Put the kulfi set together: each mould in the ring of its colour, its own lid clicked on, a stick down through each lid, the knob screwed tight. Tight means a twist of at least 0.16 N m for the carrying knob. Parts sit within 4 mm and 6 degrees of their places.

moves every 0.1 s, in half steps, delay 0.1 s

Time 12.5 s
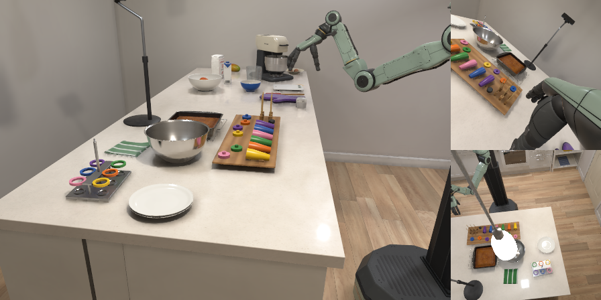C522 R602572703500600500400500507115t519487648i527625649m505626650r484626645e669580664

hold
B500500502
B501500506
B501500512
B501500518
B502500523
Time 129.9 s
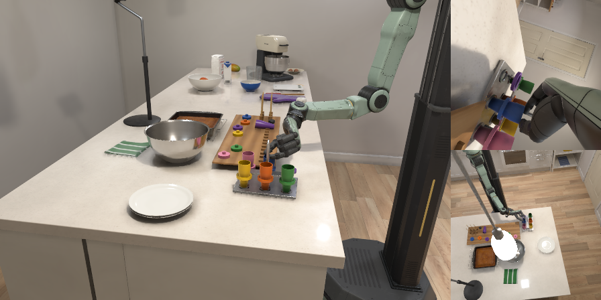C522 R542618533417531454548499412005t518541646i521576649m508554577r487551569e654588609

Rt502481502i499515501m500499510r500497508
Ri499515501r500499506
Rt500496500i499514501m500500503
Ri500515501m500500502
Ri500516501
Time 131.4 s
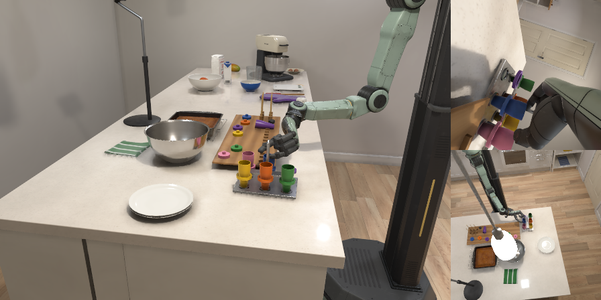C522 R541618536416531455547498412030t519521649i519587649m508552589r487548580e655588609

R515534483i501527500
R515528483i501528500
R515520483
R511500485i502524499
R496454502504502498500i500487500
R499448536503504490500i499479501
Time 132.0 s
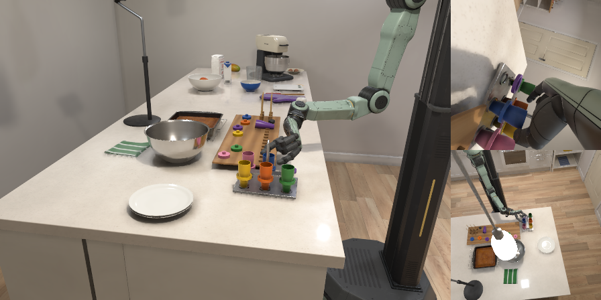C522 R542615534418536456548500412039t520521649i520606650m508552589r487548580e656588609

R497454564505506482500i499480500
R495472589506512471500
R493488607507516461500i500499500
R492500619507516457500t500505500i501497500m500500499r500500499
R490504627508516455500t500499500i500499500m499500500r500500501
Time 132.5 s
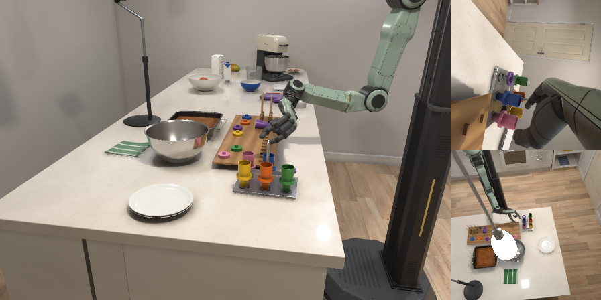C522 R542611563429562467535491407030t519523649i520591650m508552589r487548579e654588612

R493504631508518453500t500499500r500500501
R491504631508518453500t500497500i500502500
R491508631510518453500
R488508629510518453500i500501500r500500499
R489508631508518453500
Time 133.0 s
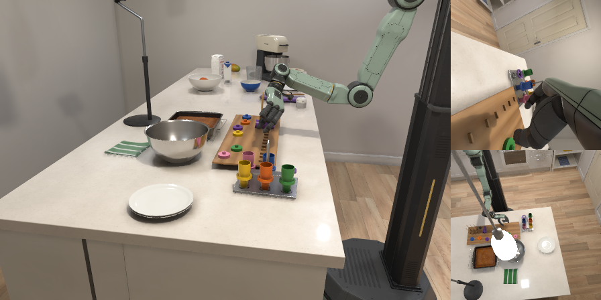C522 R541613595454587481517487402033t519520649i520593650m507552589r487548580e639584620

R489506633508518453500
R491506633510518453500
R491506631510516453500
R490506619509514457500
R491506609507514461500
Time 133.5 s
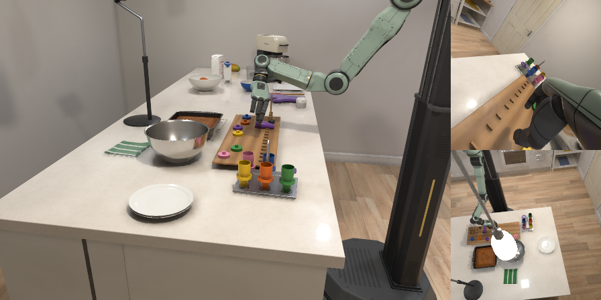C522 R539616631492599491497491400033t519520649i520592650m507552589r487548579e619572635

R492506597507514465500
R493506583508510471500
R494506573506508475500
R495504561506508479500
R496500545505506486500
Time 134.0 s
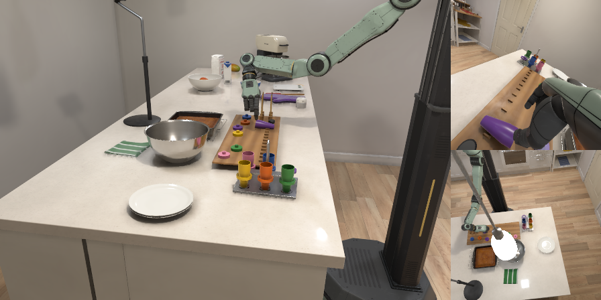C522 R539617653518598495485498401033t519520649i520592650m507552589r487548579e604555648

R498500526503504492500
hold
hold
hold
R502508500
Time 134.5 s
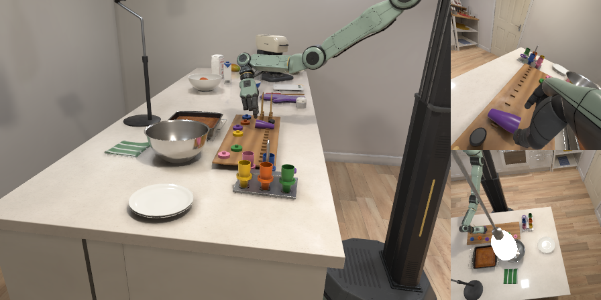C522 R539618657522598496484500401033t519520649i520592650m507552589r487548579e602552651

R504520502
R508534499502500502500
R510540499
R510540497
R508532499
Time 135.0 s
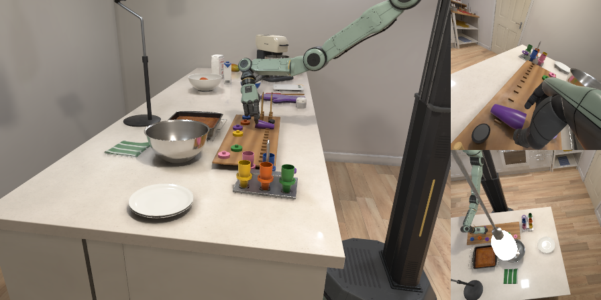C522 R541626657521598497484501401033t519520649i520592650m507552589r487548579e603553650

R506524500
R502514500
hold
hold
Rt500502500i500499500
Rt500505500i500495500
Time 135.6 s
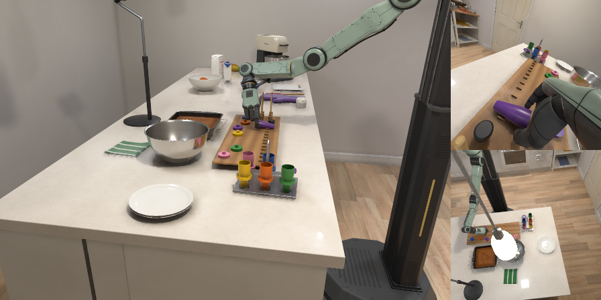C522 R542630657521598497484501401033t519520649i520592650m507552589r487548579e603553651

Rt500505500
Rt500505500i500495500
Rt500504500i500495500
Rt500504500
Rt500504500i500495500
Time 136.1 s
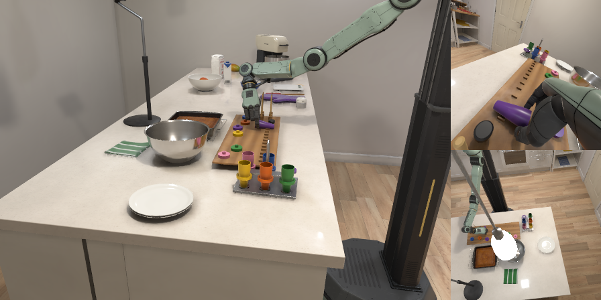C522 R542630657521598497484501401023t520527649i520586650m507552589r487548579e603553650

Rt500504500i500495500
Rt500502499i500497499
Rt500507498i500492498m501501498r500500498
Rt500512497i501488497m501500496r500500496
Rt501512498
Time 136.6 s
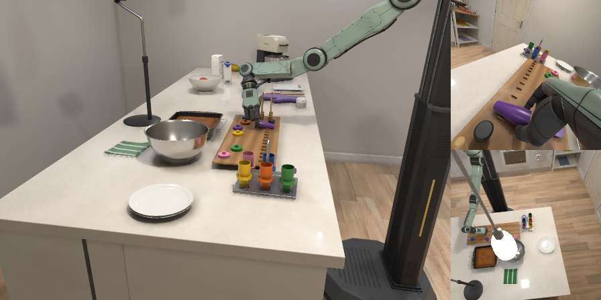C522 R542630657521598497484501401020t519529648i520584650m508553587r487549577e603553650

Rt501512498i502488498m500500496r500500496
Rm500500496r500500497
Rm500500496r500500497
Rm500500496r500501497
hold
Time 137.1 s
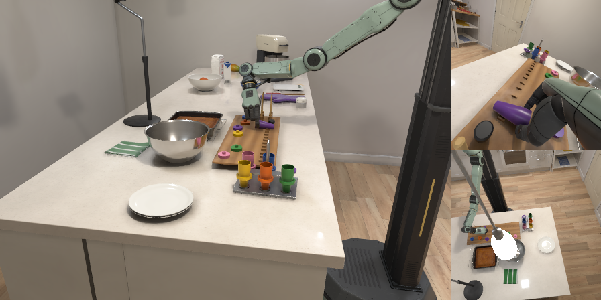C522 R542630657521598497484501401019t519529648i520583650m508552581r487549572e603553650

Rm500500496r500501497
R502496500
R502490500m500501498r500501497
R500478500
R498466496
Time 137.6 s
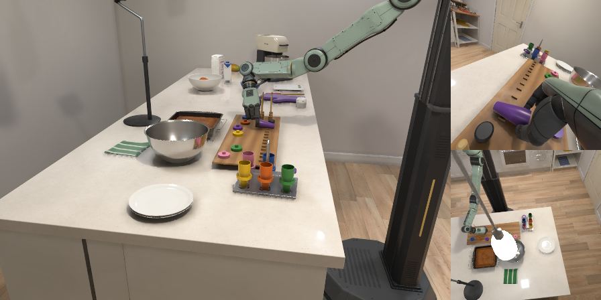C522 R542627657521598497484501401020t519529648i520583650m508553577r487550568e604554650

R501458482498496504500m500501499r500501499
R503460464497494510500
R503468442495492518500
R504478421494488525500
R504484405492486529500
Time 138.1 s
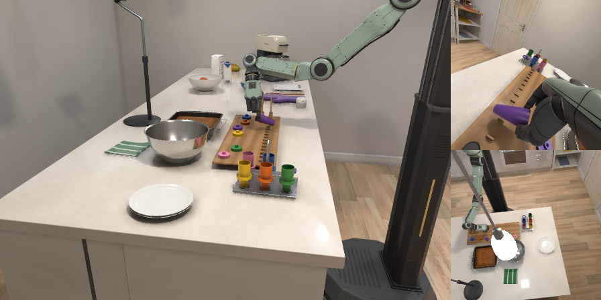C522 R541618644507600496490496401020t519529648i520583650m508554576r487551567e613566642

R505490391491484533500
R506492379489482537500
R506492373487480539500
R506492371487480541500
R508494371487482541500
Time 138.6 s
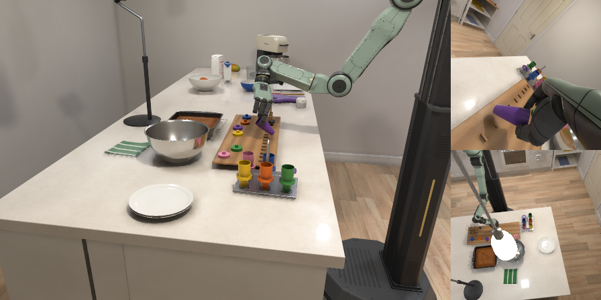C522 R541614611474596486510488401020t519529648i520583650m508554576r487551567e629579626

R512492373487482541500
R520490376487480541500
R528488377487480543500
R538484378487480543500
R544482380487480541500
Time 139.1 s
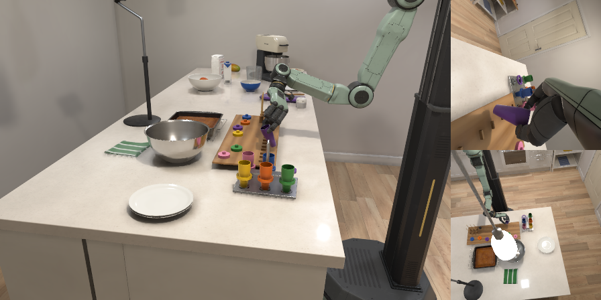C522 R547610574442575468535488407020t519529648i520583650m508554576r487551567e647587616

R544484380487480541500
R544486380487480541500
R542492380487480541500
R537500387487482541500
R530508397489484537500
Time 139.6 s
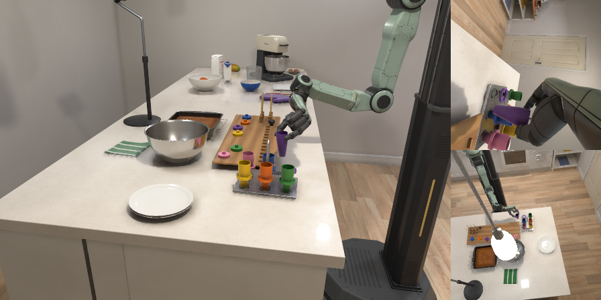C522 R557606544427549452552495415020t519529648i520583650m508554576r487551567e663589612

R521514416490486529500
R511516443494490521500
R505512467495494512500
hold
hold
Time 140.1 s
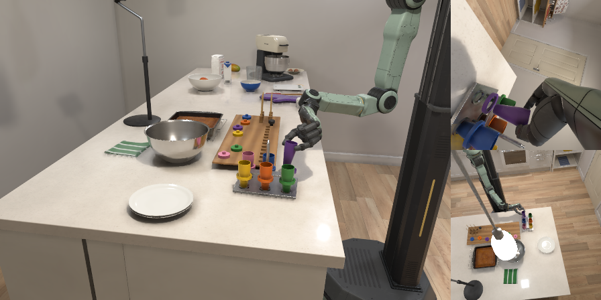C522 R560608529424534445559500419020t519529648i520583650m508554576r487551567e665590611

hold
hold
R500502498502498498500
R500504498502498496500t502512498
R500508500502500494500
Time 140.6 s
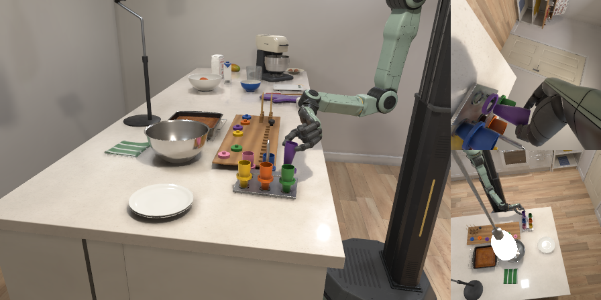C522 R560609529425535444560500420020t520529648i520583650m508554576r487551567e665589611

R500516500501500492500
R500528500
R500538500502500498500
R500538500
R500532500
